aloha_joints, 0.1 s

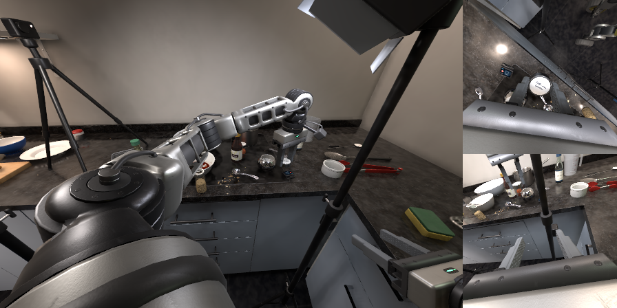R joints 41 30 -53 115 -125 47 -1, 446 49 142, 39 81 -44, 90 -43 0, 63. L joints 76 50 -60 79 -103 106 -69, 511 339 160, 1 0 -100, -100 7 -1, 43. Torso joints 479. Base. Head 55 32. Camera 89 74 474, 49 69 -53, 82 -57 0
[1.318, 0.866, -1.047, 1.377, -1.805, 1.853, -1.212, 0.39, 0.713, 0.524, -0.919, 2.007, -2.186, 0.829, -0.021, 0.58, 0.479, 0.000, 0.000, 0.000, 0.960, 0.559]

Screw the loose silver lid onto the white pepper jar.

[1.321, 0.856, -1.051, 1.361, -1.809, 1.854, -1.217, 0.35, 0.716, 0.524, -0.918, 1.999, -2.176, 0.826, -0.028, 0.58, 0.479, -0.020, -0.001, 0.023, 0.960, 0.559]
